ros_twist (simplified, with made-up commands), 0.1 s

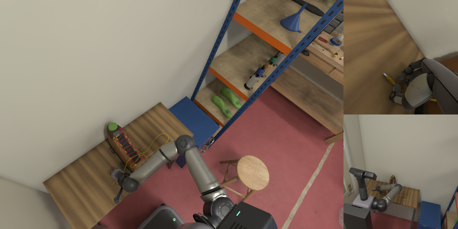R 480 31 9, 0 0 -100, 100 8 0, 5, tips 14 27 91, 15 52 92, 5 37 62, -8 34 56. Base. Camera 251 88 1043, 27 -46 -84, -68 -71 17

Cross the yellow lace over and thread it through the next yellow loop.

twist: {linear: {x: 0.001, y: -0.001, z: -0.037}, angular: {x: -0.06, y: 0.03, z: 0.16}}
gripper: {position: 0.005}
thumb: {thumb_x: 0.000, thumb_y: 0.000, thumb_z: 0.000}
index: {index_x: 0.000, index_y: 0.000, index_z: 0.000}
middle: {middle_x: 0.000, middle_y: 0.000, middle_z: 0.000}
ring: {ring_x: 0.000, ring_y: 0.000, ring_z: 0.000}
cmd_vel: {linear: {x: 0.000, y: 0.000}, angular: {z: 0.00}}
